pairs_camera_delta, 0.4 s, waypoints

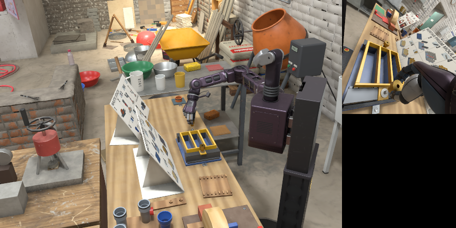R 116 39 1801, 6 87 48, -41 46 -79, 22, tips 13 21 104, 20 56 105, 6 56 105, -8 35 47, -18 35 43. Base. Camera 1031, -6 -88 -48

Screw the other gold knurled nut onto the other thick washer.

position x=+0 y=-1 z=+2 grip=-15 thumb thumb_x=+3 thumb_y=+24 thumb_z=-8 index index_x=-1 index_y=-9 index_z=-2 middle middle_x=-1 middle_y=-12 middle_z=-5 ring ring_x=+0 ring_y=+0 ring_z=+0 little little_x=+0 little_y=+0 little_z=+0 | base forward=+0 left=+0 turn_left=+0.0
